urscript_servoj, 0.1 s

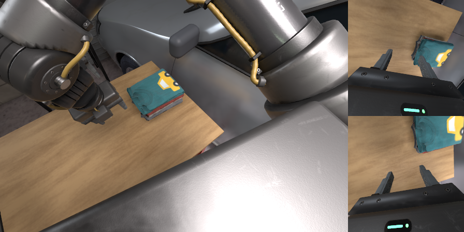R joints 120 -15 -108 109 -71 12 21, 412 38 229, 24 -14 -96, 16 -97 18, 70. L joints 109 16 -110 90 -62 17 -3, 578 86 229, 7 -20 -98, 17 -96 21, 70. Torso joints 756. Base. Head -25 60. Camera 111 -28 635, 45 -21 -87, -42 -91 0
servoj([2.0908, -0.2686, -1.8763, 1.8951, -1.2449, 0.2134, 0.3598]) # right
rq_move(93) # right
servoj([1.8997, 0.2868, -1.9210, 1.5770, -1.0882, 0.2984, -0.0515]) # left
rq_move(92) # left
set_torso([0.756])
set_base([0.000, 0.000, 0.0000])
set_head([-0.4378, 1.0469])

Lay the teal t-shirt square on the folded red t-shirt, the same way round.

halt
